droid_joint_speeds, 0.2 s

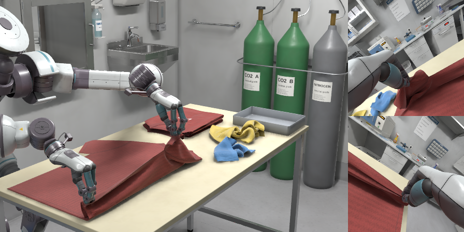R joints 125 47 -92 106 40 -59 67, 882 -136 68, 29 3 -96, 95 12 29, 0, tips 20 48 153, 29 62 155, 6 61 153. L joints 109 63 -61 114 44 -73 55, 824 320 160, 29 3 -96, -95 -9 -29, 0, tips 18 -47 155, 26 -60 154, 6 -64 155. Torso joints 271. Base. Camera 2039 -984 764, -65 70 -29, 73 68 0

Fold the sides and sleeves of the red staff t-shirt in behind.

[-0.03, 0.02, 0.01, 0.05, -0.08, 0.00, 0.05, 1.00, 0.000, 0.000, 0.000, 0.000, 0.000, 0.000, 0.000, 0.000, 0.000, -0.01, 0.01, 0.00, 0.09, -0.07, -0.12, 0.12, 1.00, 0.000, 0.000, 0.000, 0.000, 0.000, 0.000, 0.000, 0.000, 0.000, 0.000, 0.000, 0.000, 0.00]
